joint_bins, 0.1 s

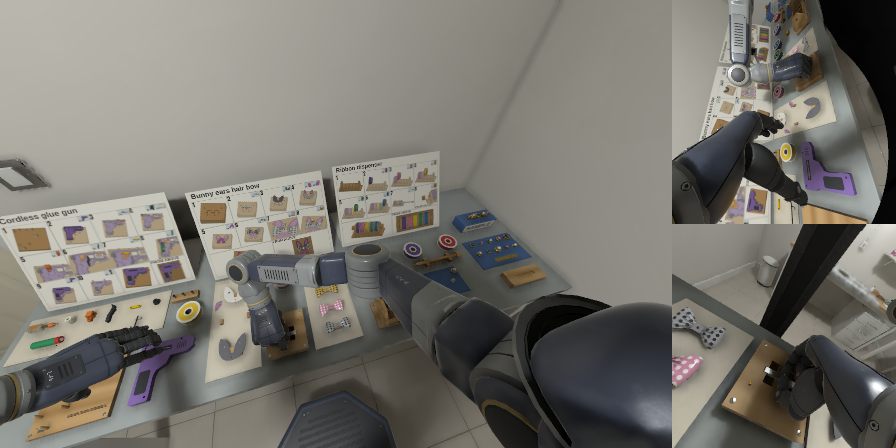R joints -17 59 -79 43 90 -101 -118, 342 63 20, -2 -16 -99, -100 -1 2, 0, tips 18 38 105, 19 51 107, 6 45 63, -10 43 55, -22 42 51. L joints 101 23 -50 121 67 -116 -82, 310 353 179, 27 17 -95, -43 90 4, 96, tips 15 12 123, 21 -106 124, 4 -106 125, -13 -107 122, -28 -104 102. Torso joints 627. Base. Camera 109 -20 689, 66 -18 -73, -26 -96 0

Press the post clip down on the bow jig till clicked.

127 127 128 125 128 129 126 0 128 128 128 128 128 128 128 128 128 128 128 128 128 128 128 128 128 128 128 128 128 128 255 128 128 128 128 128 128 128 128 128 128 128 128 128 128 128 128 128 128 128
